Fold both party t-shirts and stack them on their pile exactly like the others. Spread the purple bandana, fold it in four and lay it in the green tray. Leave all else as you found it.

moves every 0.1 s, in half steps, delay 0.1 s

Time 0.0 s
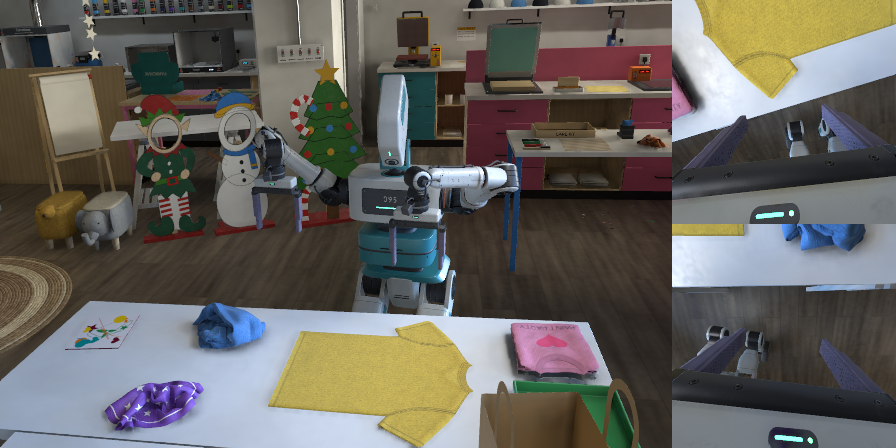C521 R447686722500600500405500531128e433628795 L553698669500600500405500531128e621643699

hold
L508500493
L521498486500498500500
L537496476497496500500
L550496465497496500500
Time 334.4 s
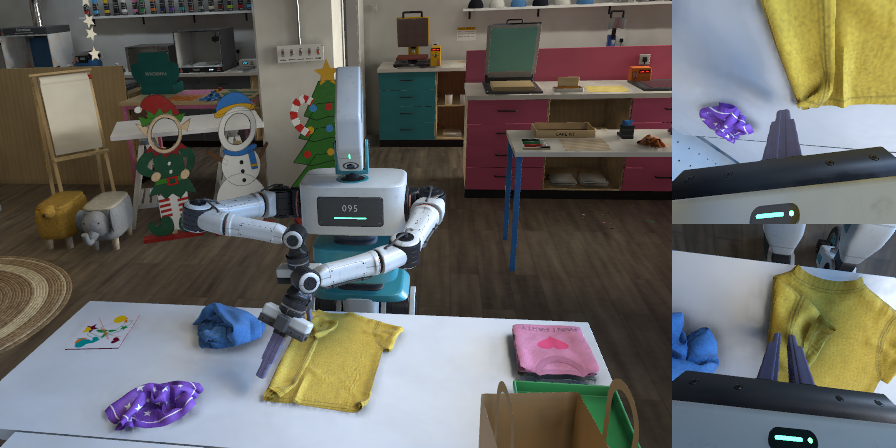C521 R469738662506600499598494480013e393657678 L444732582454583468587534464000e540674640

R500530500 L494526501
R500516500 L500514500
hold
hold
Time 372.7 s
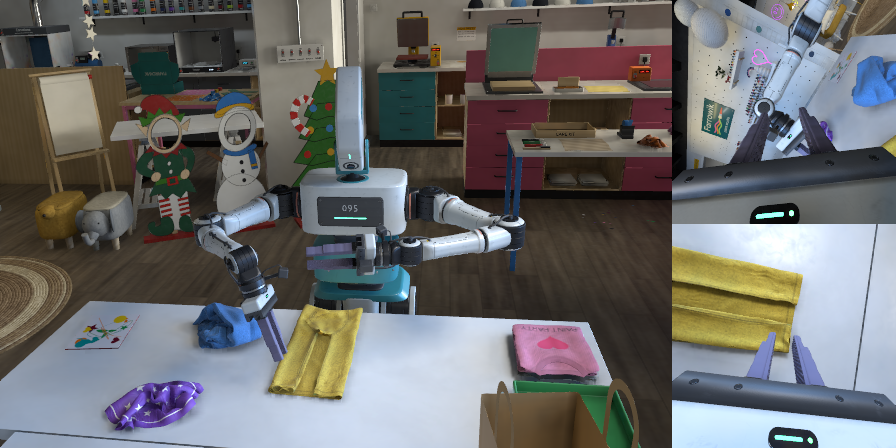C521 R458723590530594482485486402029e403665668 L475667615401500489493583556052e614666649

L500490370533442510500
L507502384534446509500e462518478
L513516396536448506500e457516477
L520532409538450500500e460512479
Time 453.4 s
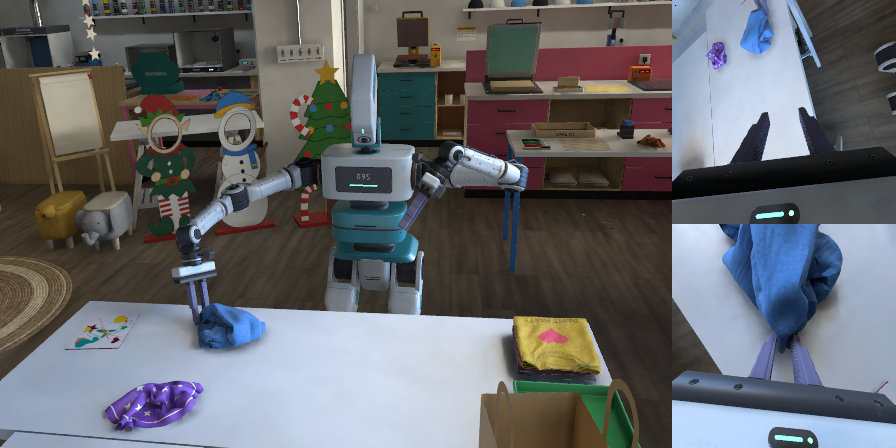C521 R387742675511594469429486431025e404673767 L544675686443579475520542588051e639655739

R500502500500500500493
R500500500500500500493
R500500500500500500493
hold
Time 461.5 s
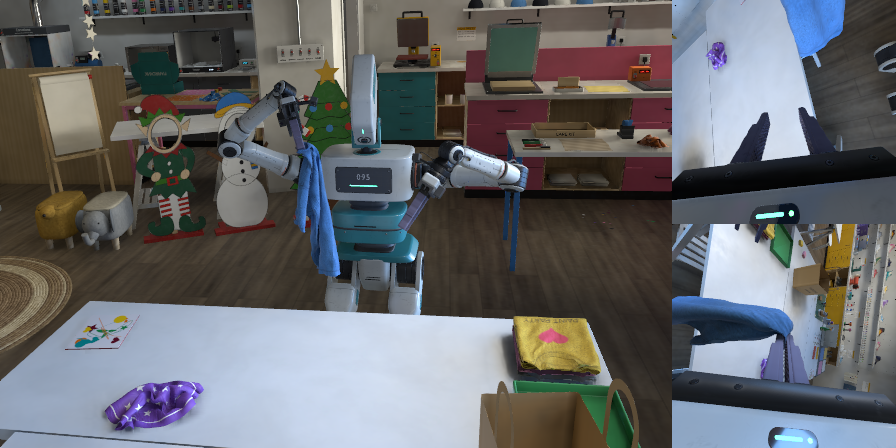C521 R470619711522554419491418443004e401629790 L544675686443579475520542588051e639655739

R502484501497500500500 L491526521510500516500
R502478501 L488532529512500520514
R503474500 L484538533514500524500
R503474500497500500500 L484542536516498528507
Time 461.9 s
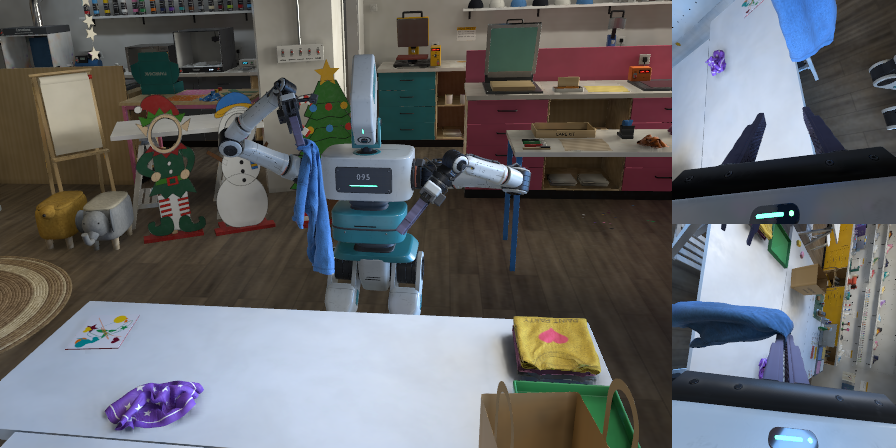C521 R470616712522553418491418444004e402628789 L542681691435573481515538591065e643659743

R501474498 L484544536518498529500
R500472500497500500500 L483542538516500528507
R502472501497500500500 L484542536516500528500
R503472500 L486542537518500529507
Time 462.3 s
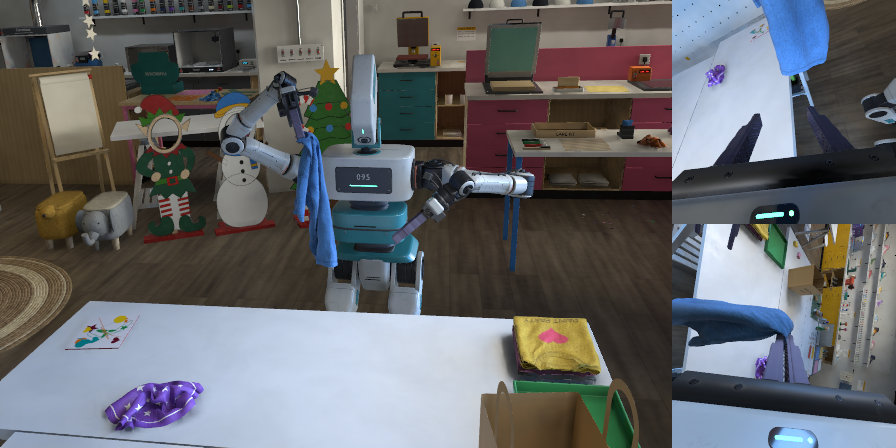C521 R470610711522552418492417445004e404625788 L538690699421560489507528596079e649665752

R503472500497500500500e510484503 L485542539517502526500
R503472500 L483542538517502526506
R500472500497500500500 L484540536516500528500
R500474500497500500500 L486540535516498528506
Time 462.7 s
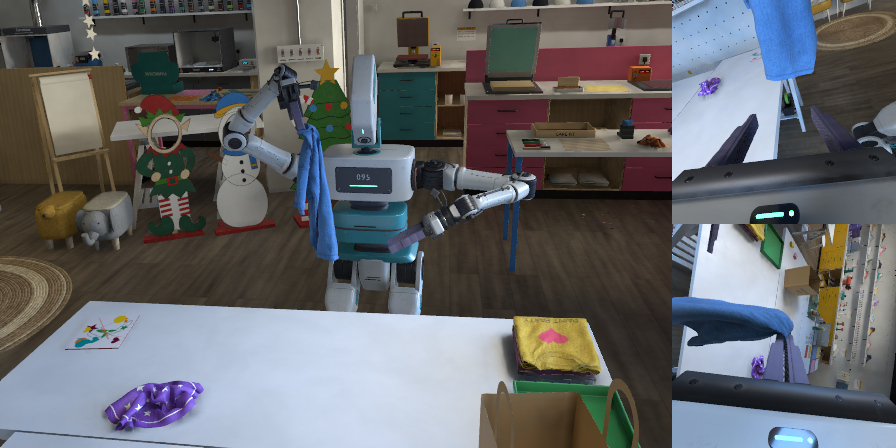C521 R471604712522551417492416446004e406621788 L535699707410543496503515599092e652669759

R502474501 L488538531516500525500
R502478501497500500500 L491532528514500521500
R501484498 L491524521510500516500
R501488498 L492516517506500512500e498528506
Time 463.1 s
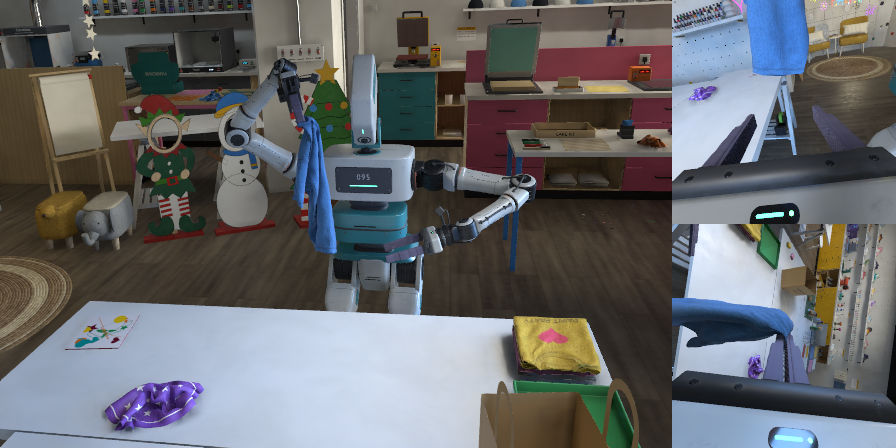C521 R471598712522550416492415447004e409619788 L532708714403525499500504600098e653672761

R500492500 L498510509504500508500e500530510
L502506504503500502503
hold
hold
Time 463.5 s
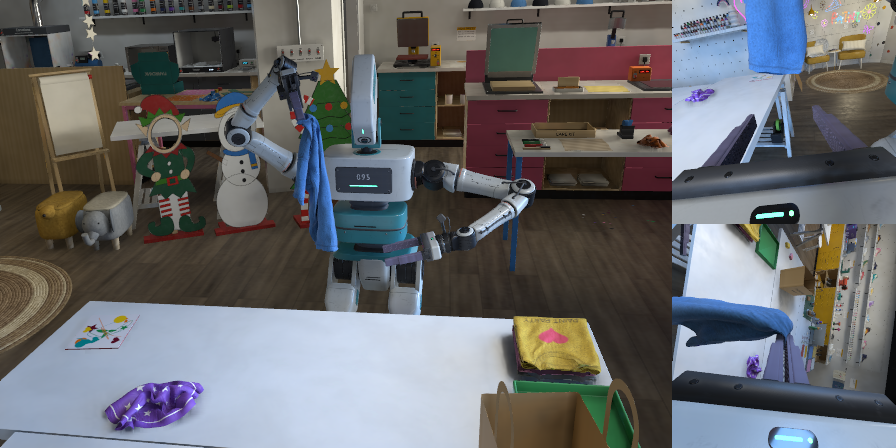C521 R471596711522550416492415448004e409618787 L531710716402519500500500600098e653677762

hold
hold
hold
hold
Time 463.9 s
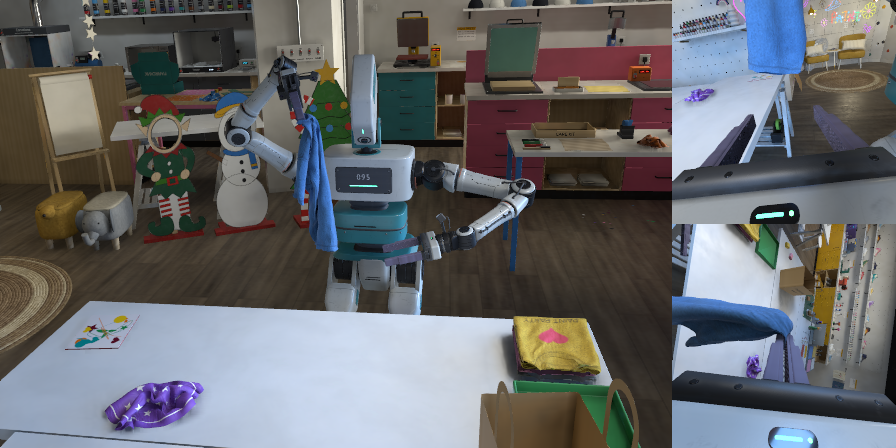C521 R471596711522550416492415448004e409618787 L531710716402520500500500600101e653676762

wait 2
R500496500 L492502501499500504500
R500490500 L483502499499498507500
R500486500 L476504499499498512500
R500482500 L468506498499498514503
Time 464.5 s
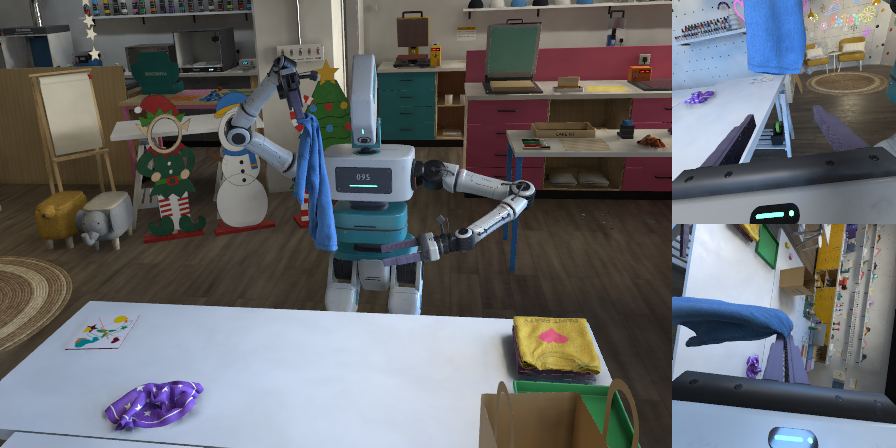C521 R471596711522550416492415448004e410618787 L529710716401517500500500600101e653678761

R500480500497500500500 L463508499499496517500
R500478500 L457506500498494519504
R500476500 L457506500500496520500e469582507
R500476500497500500500 L457506500501496518500e464584510
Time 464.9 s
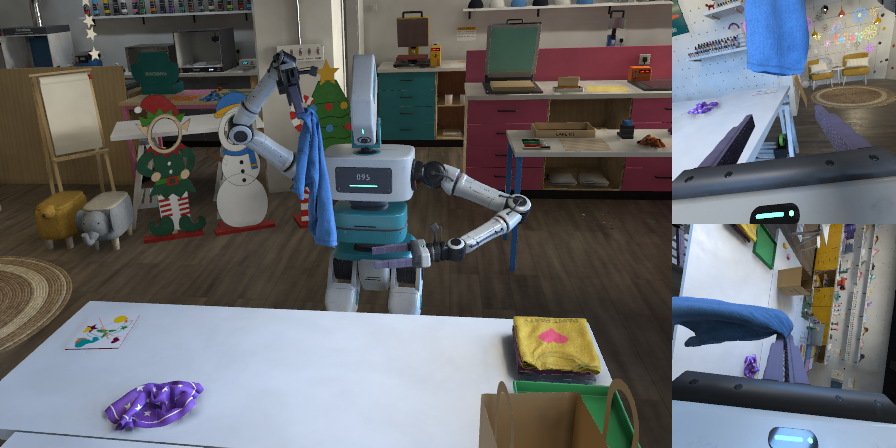C521 R471591711522549416493415448004e412616787 L521712716400504497497501600105e648692761

R501478498 L457508500499496517500e459580514
R500478500 L458506498498496519504e454580517
R500478500498500499500 L458506498500496520500e447578522
R500476500 L458508498500496520500e442576526
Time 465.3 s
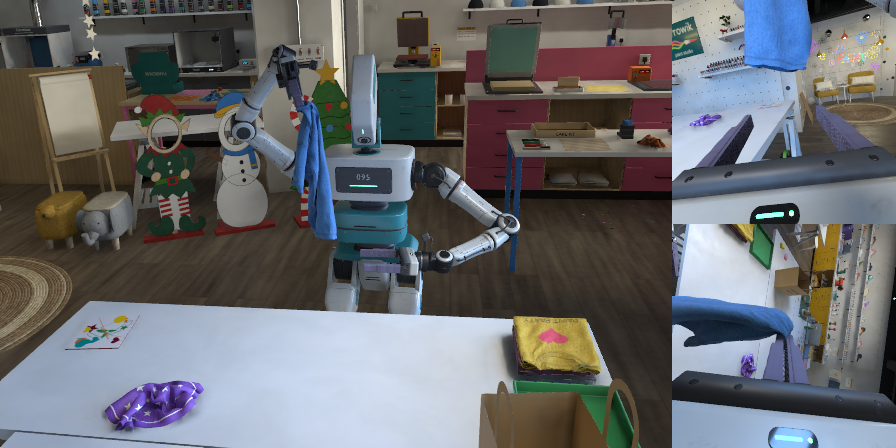C521 R471586711522548415493414449004e414613787 L512713716401489495494501600109e639711764

R500478500497500500500 L463506499499496517500e441566527
R500482500 L467506500499496514500e446556526
R500486500 L474504500499496512500e456542521
R500490500 L482504501499498507500e466528517
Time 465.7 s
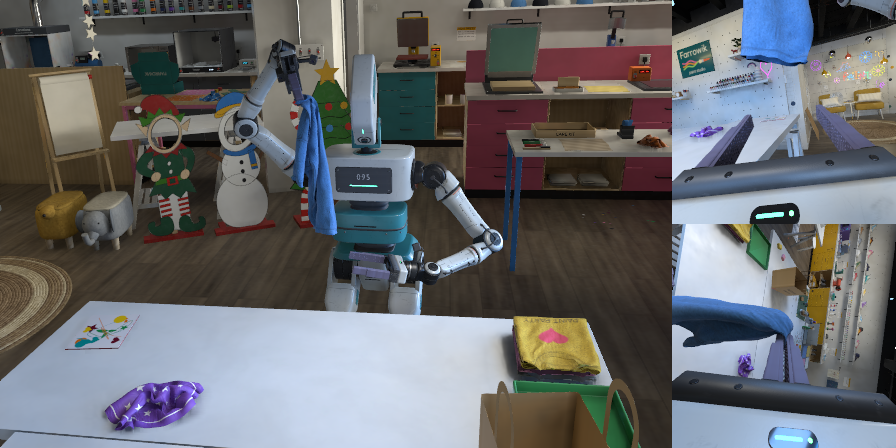C521 R471582711522547415493414450004e417611787 L503715716403476492492500600109e626725769

L490502500e483514509
L497500500500500503500e496504502
R500498500 L500500500
hold
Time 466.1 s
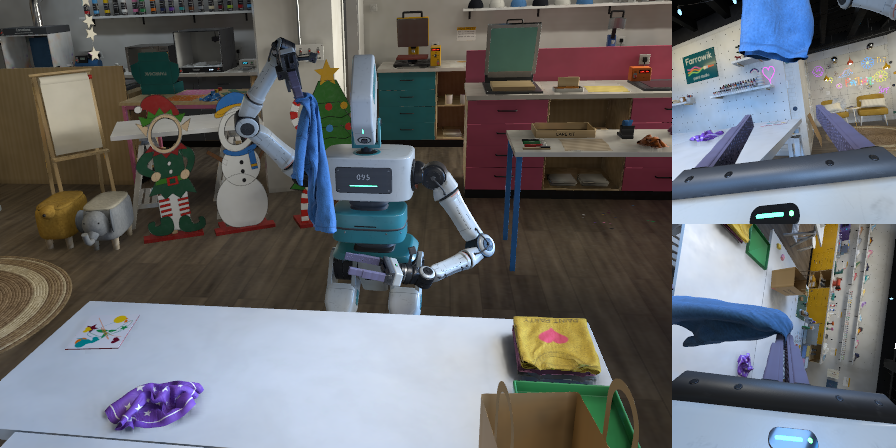C521 R471580711522547415493414450004e418610787 L501715716404472491491500600109e621729772

hold
hold
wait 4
R500500500500502500500 L503500500506500499500
R500500500500504500500 L504500501512502501500e497504510
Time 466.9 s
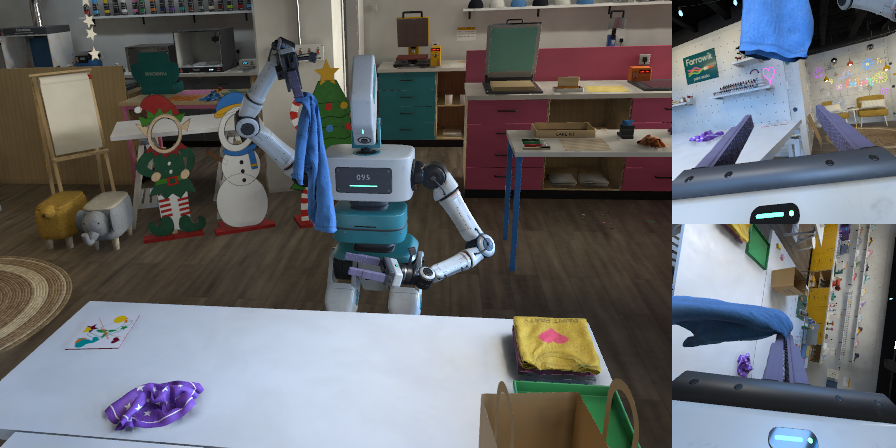C521 R471580711522547415492414450004e418610787 L501715716405472491491499600109e622729771

R501500498499506502500 L506498502518504506500e491510518
R498498496499508502500 L509498502522506507496e490510520
R498498496498508499500 L510500500528506507500e492510519
R498500496498508499500 L512498501529506508493e494510521
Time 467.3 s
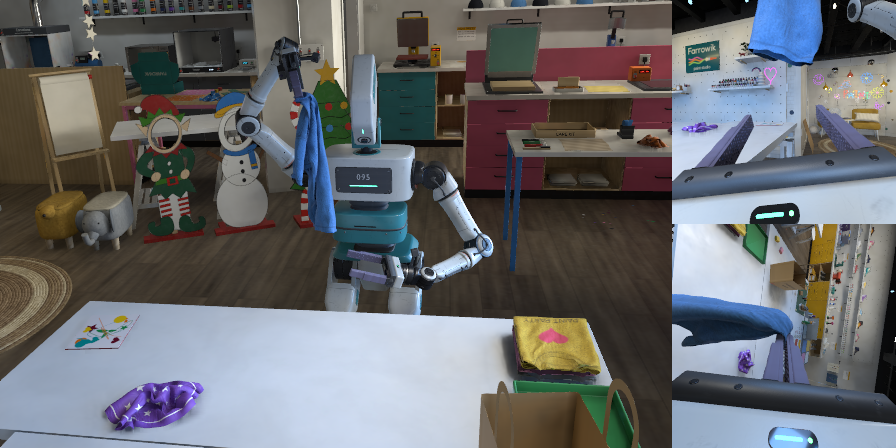C521 R471580711517547413490413451004e419609787 L503715716405470490494484599109e621731775

R498500496500510500500 L512498501531508509500e493508522
R498498496500510500500 L510498500531508509500e491508521
R498498496500510500500 L510498500531506509500e491508521
R497500498500510500500 L510496500531506509495e491508521
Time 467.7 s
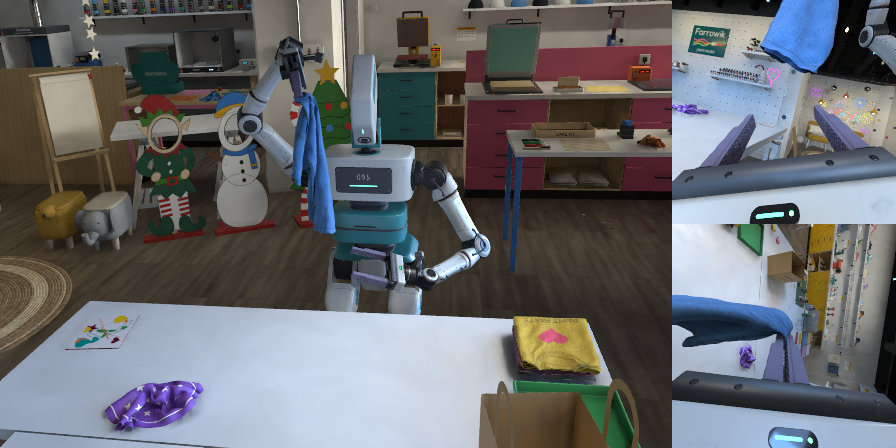C521 R470580710511547412487413452004e420608787 L505714716407467487501461592102e619733779

R498500496500510500500 L508496499531508509500e490506520
R498500496500510500500 L508498499531508509500e490506520
R498500496500510500500 L508498499531508509500e491508521
R498498496500510500500 L508498499529506508495e492508519
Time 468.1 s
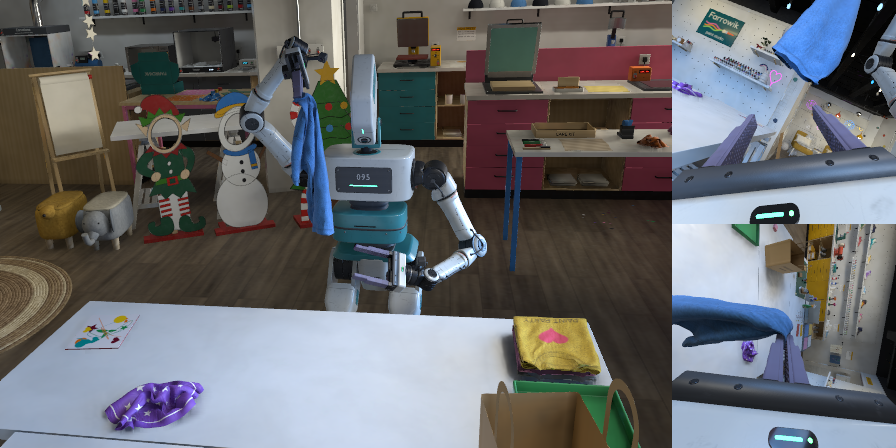C521 R470580709504547412483413453004e422606787 L507714716408464484510440579097e617734784

R498498496500510500500 L506496499529506508500e491506518
R498498496498510499500 L505496497531506509500e488504519
R498498496498510499500 L505498497531508509500e486506517
R498500496500508500500 L504498498530508511495
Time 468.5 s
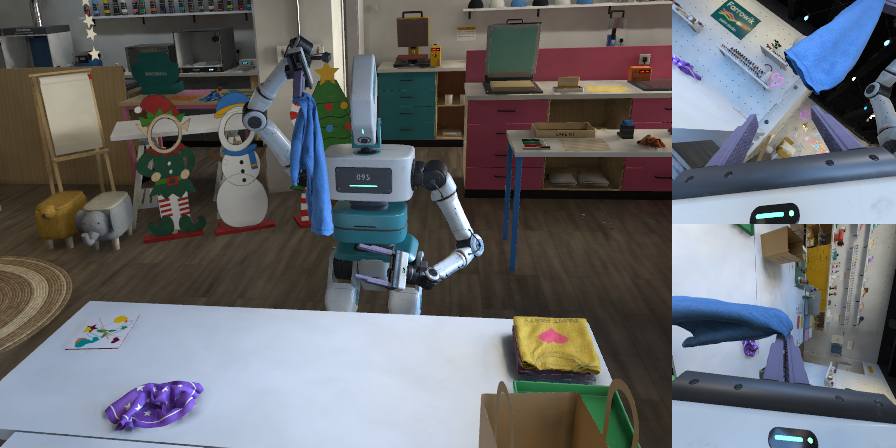C521 R469580708498547412479413455004e425605787 L508713715409463480518424562092e615735788

R498500496500508500500 L504498498529510512500e486508515
R498500496500510500500 L504496498529510512497e480508515
R498498496500510500500 L504494498529510512500
R498498496499510502500 L504494498529510512500e491504508
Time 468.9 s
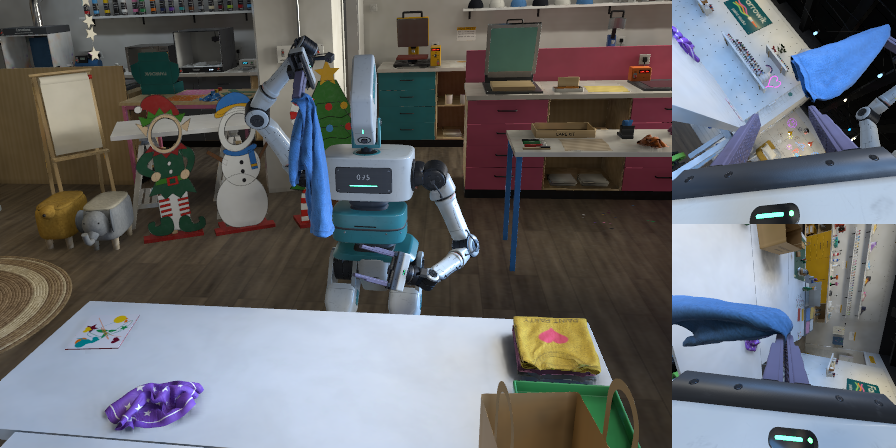C521 R469580707492547412476414456004e428603787 L509712715411460478529414542084e612737791

R498500496499510502500 L502496497529510512500e484506510
R497500498498510499500 L502494497529510512495e483506512
R497498498500510497500 L504494495529510512500
R498498496500510500500 L502492497527510514500e489504507
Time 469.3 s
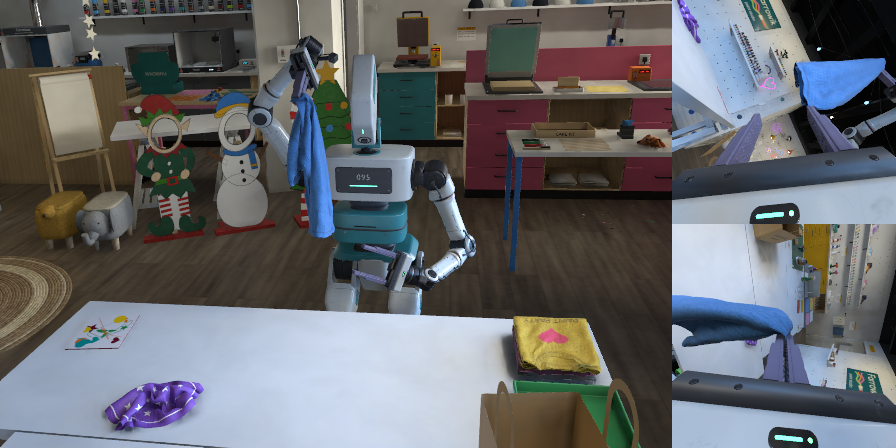C521 R468580706485547413473413458004e430602787 L510711714413457475539410519079e610738794

R499500494500510500500 L502494497529510512500e484504510
R498500496500510500500 L504494495529510512495e485504513
R498498496500510500500 L502492497529510512500
R498498496500510500500 L501494496529510512497
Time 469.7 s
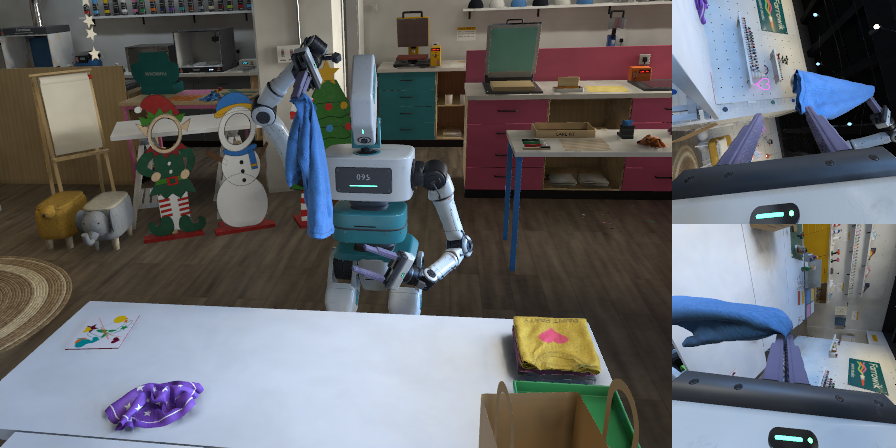C521 R468580705478547415470414460004e434600786 L511710713415454472549413496074e607739796

R498498496500510500500 L501494496529510512500e493502505
R498500496499510502500 L501492496527512514500e487504510
R498500496497510500500 L501492496527512514500e489502507
R498500496498508499500 L501492496527512514495e489502507
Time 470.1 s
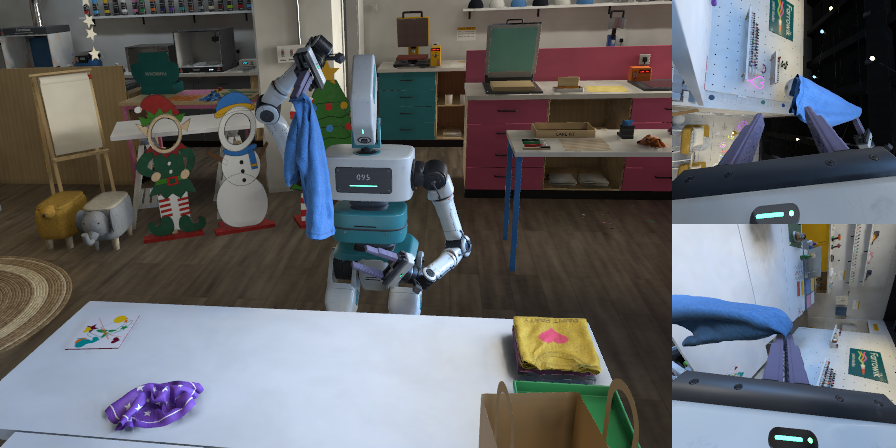C521 R467579704472547416467413463004e437599786 L511708712417453469555421472071e606739797

R498500496500508500500 L500492497526512515500e484506508
R497498498500510500500 L498492496525512517500e481506505
R498498496500510500500 L497492495526514515500e486504502
R498498496500510500500 L497490495525514514495e487502500
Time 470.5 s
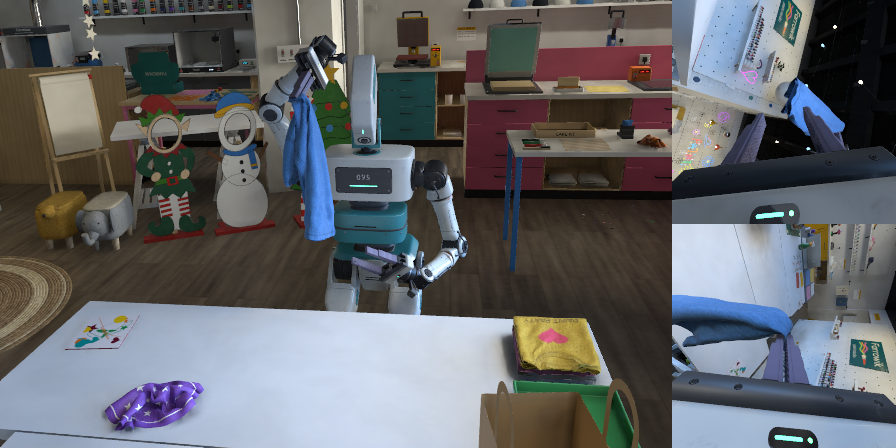C521 R467579704466547418464413465004e440598785 L511706711420450467560436452066e603740799

R497500495500510500500 L497490495523514516500e489504501
R498500496500510500500 L497490495525514517500e486504502
R498498496498510499500 L497490495526514515500e481504505
R498498496498510499500 L498490493526512515495e479504507
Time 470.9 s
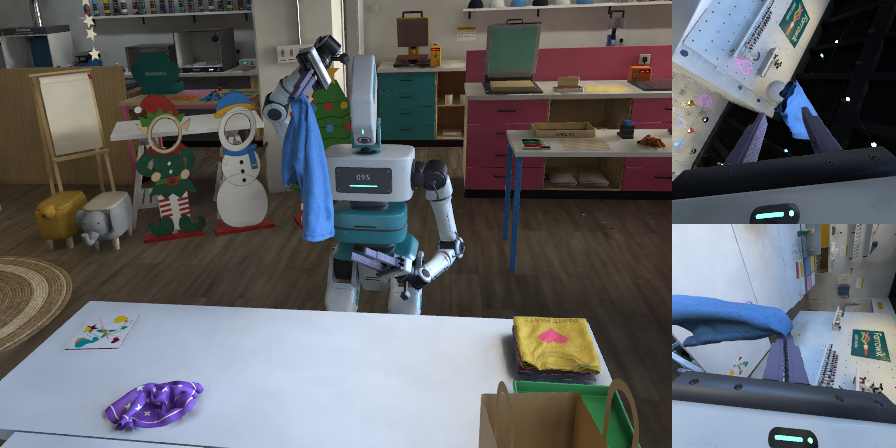C521 R466579702460547421462413468004e445597784 L510704710422447466560454434061e600740798

R498500496500510500500 L495490493526512515500e485502503
R498498496500510500500 L493490492526514515500e486502502
R500498497499510502500 L493488492525514517500
R497500498499510502500 L495490493523512516495e487502500
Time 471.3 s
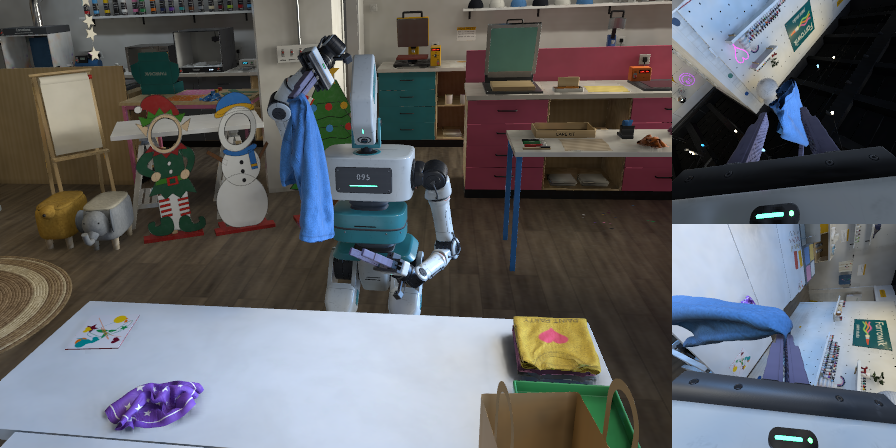C521 R466579702454547425459413471004e449597783 L509702709425445463557476421056e596741799

R498500496500508500500 L495492493523512513500e490502500
R498498496498508499500 L495492493521510512500e489502501
R500498497500506500500 L497492495517508511500e492502501
R498500499500504500500 L498496496512506507500
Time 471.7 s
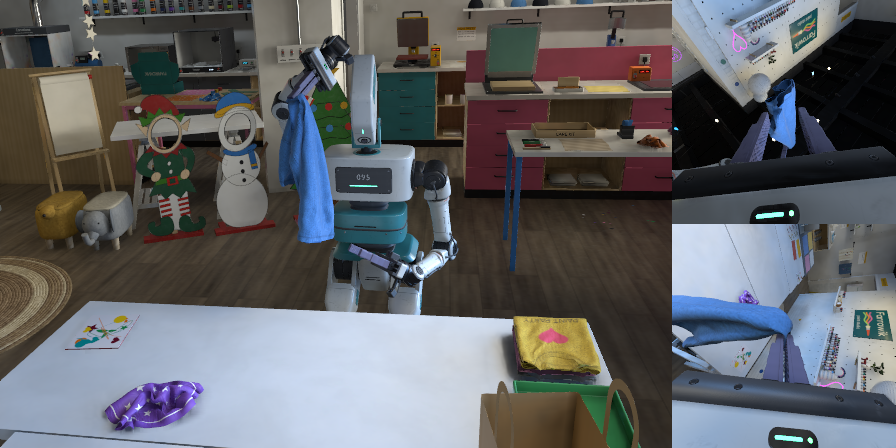C521 R466579701449547428458413474004e453596782 L507700707427444460551496414051e594742800

L498498499
R500500500
hold
hold
hold
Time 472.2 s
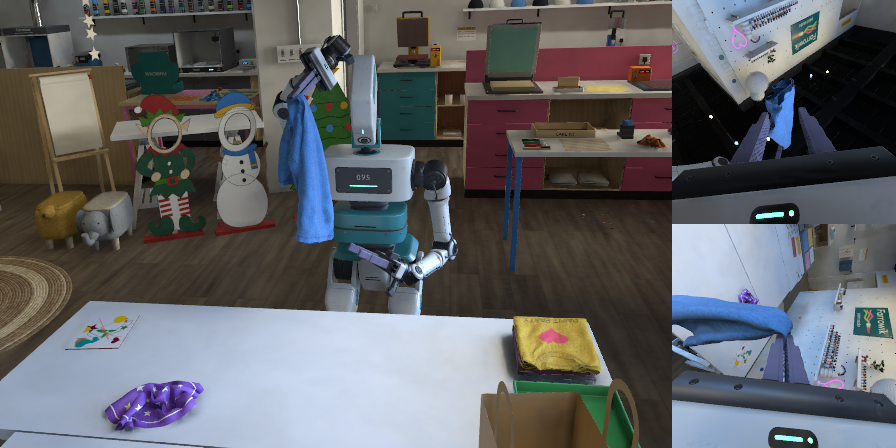C521 R465579701448547428457413474004e454597782 L507699707428444459549500413051e594742799

hold
hold
hold
hold
L494494498500500500504
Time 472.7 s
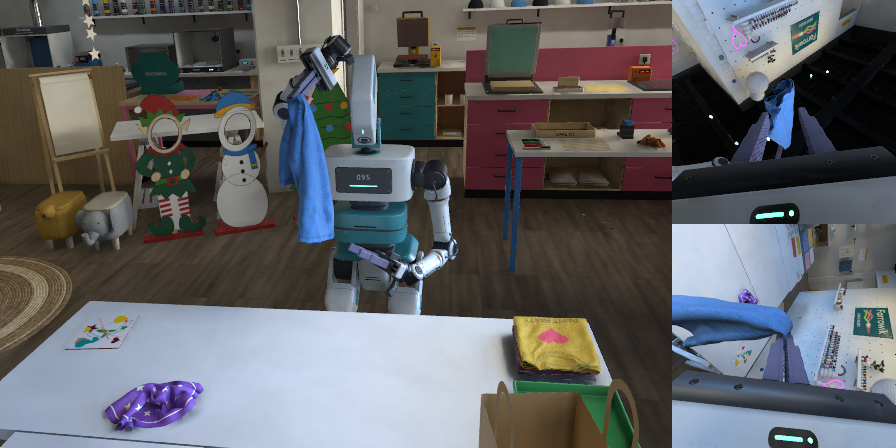C521 R465579701448547428457413474004e454596782 L507700707428444459549500413051e594742799

L488488496500500500513
L482480496
L477474494500500500524
L473470489
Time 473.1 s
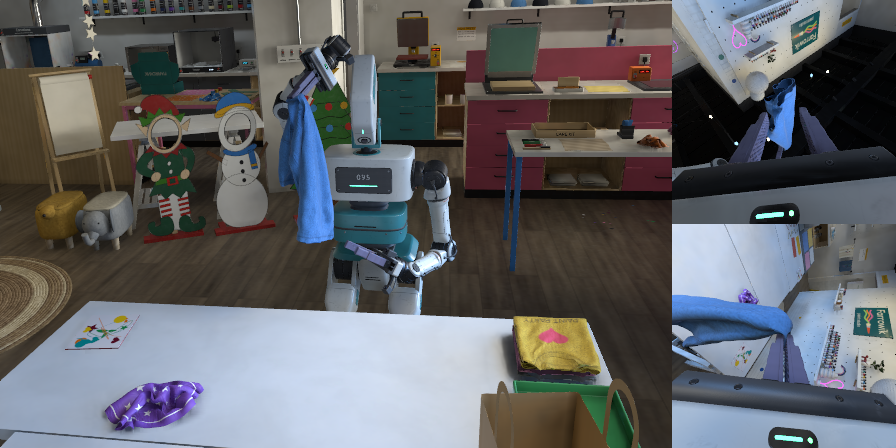C521 R465579701448547428458413474004e454596782 L504696706428444459549500413065e593742798

L470470489
L469470488
L470470487
L470472484
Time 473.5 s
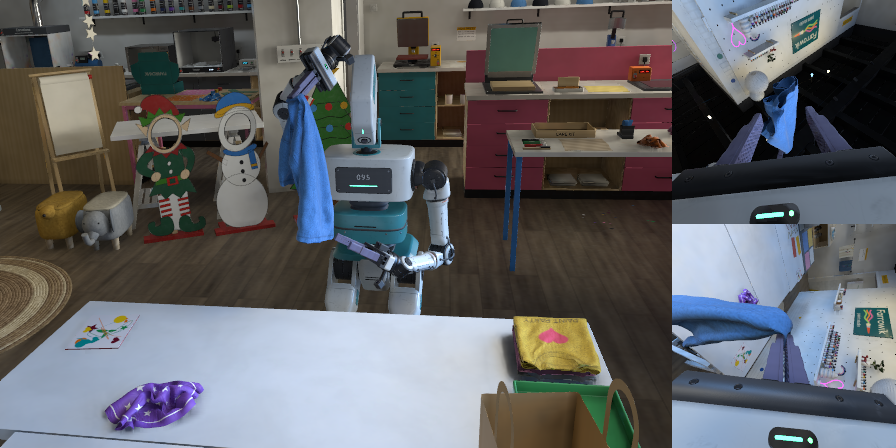C521 R465579701448547428457413474004e454596782 L497689704428444459549500413075e589743792

L470474484
L472476483
L475478483
L480482487
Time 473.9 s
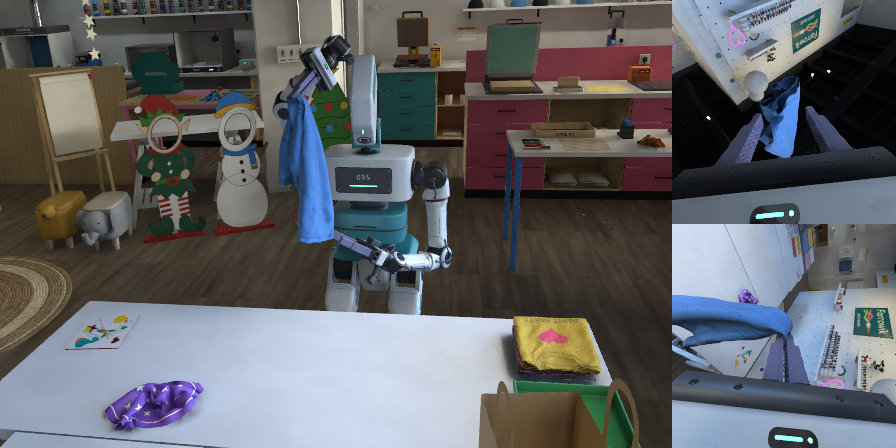C521 R465579701448547428457413474004e454596782 L491684700428444459549500413075e586743784

L486488492
L494496495500500500500
hold
hold
